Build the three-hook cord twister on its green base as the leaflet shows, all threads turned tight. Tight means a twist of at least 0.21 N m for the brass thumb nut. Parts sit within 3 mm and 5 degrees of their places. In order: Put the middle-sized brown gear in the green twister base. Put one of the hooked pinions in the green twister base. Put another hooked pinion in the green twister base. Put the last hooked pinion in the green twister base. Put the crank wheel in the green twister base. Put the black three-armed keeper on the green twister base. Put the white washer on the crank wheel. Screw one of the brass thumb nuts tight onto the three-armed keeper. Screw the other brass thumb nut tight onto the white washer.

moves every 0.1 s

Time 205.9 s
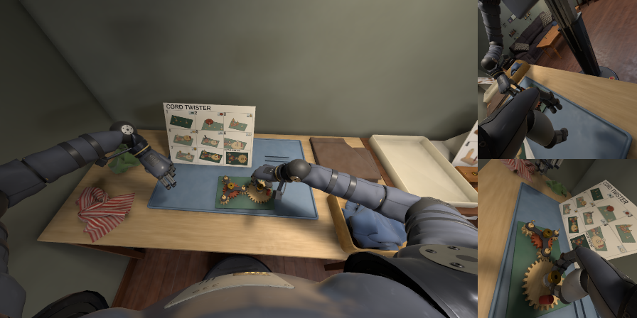C552 R523653332500600500424500565020t513530624i524564625m506564624r490543556l478542551e613598279 L428635328500600500416500555038t515479624i524427626m506426625r490459566l479461560e377568277

R499501500501553499500
R500500500501555499500
R500500500500547500500
R500500500500535499500
R500500500500522499500
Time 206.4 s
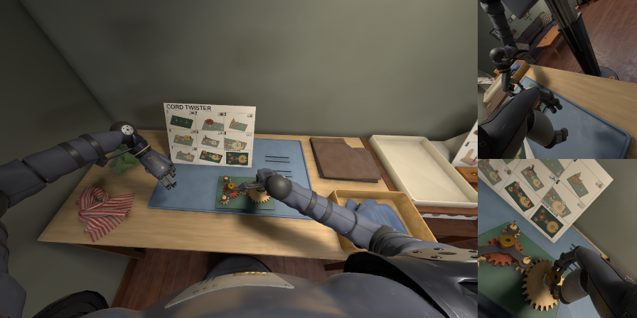C552 R524653332500600500501500600020t514530624i524565625m506564624r490543556l478542551e596617270 L429636328500600500416500555038t515479624i524427626m506426625r490459566l479461560e377568277

R500500500500513499500
R500500500499506499500
R500500500499502499500
hold
hold
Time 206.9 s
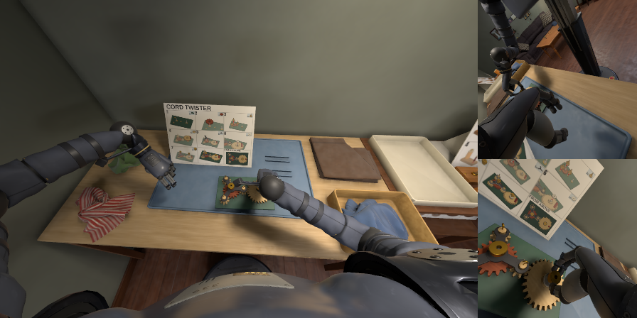C552 R524653332500600500513500599020t514530624i524565625m506564624r490543556l478542551e591620270 L429636328500600500416500555038t515479624i524427626m506426625r490459566l479461560e377568277

Rt502510498i499495499m500496499
R500500500500498500500t500499500i500499500m500499500
R500499500500495500500t500499500i500501500m500501500
R500498500500491500500t500498500i500503500m500503500
R500495500500480500500t500497500i500504500m500504500e522485506
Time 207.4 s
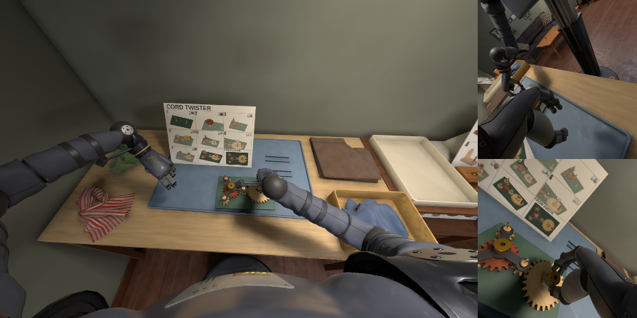C552 R523652332500600500501500600025t513527624i524567625m506567625r490543556l478542551e593618270 L428636328500600500416500555038t515479624i524427626m506426625r490459566l479461560e377568277

R501494500500469500500t500495500i500505500m500505500r500499502l500499501e533476509
R501496500500459500500t501495500r500498506l501497503e538467511
R500498500500452500500t501497500r500499504l500499504
R500499500499450501500t501499500r500499503l500499503
R500500500499452501500r500499505l500501504
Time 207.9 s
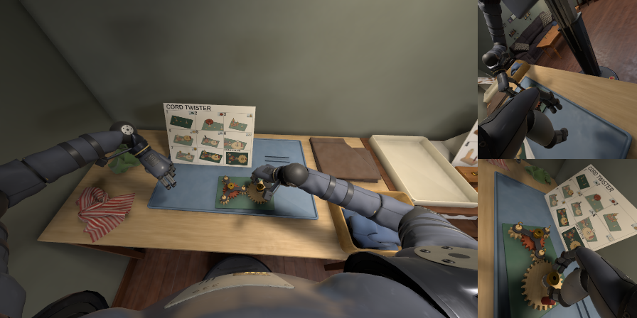C552 R523651332502600500427501568034t514522624i524571625m506571625r490541561l478540555e611601278 L428635328500600500416500555038t515479624i524427626m506426625r490459566l479461560e377568277

R501499501500455501500l501499505e513466524
R501499502500457501500r500500504
R501499502499458501500
R499500501499456501500r500500501
R499500501499454501500
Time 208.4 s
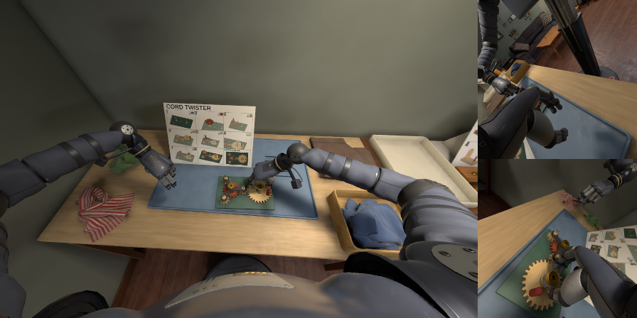C552 R524651332501600501400501491034t514522624i524571625m506571625r490540566l479539559e611590290 L428635328500600500416500555038t515479624i524427626m506426625r490459566l479461560e377568277

R499500500499452501500
R499500500500449500500
R498499500500447500500
R498499500499447500500
R499500499499448499500e460491530
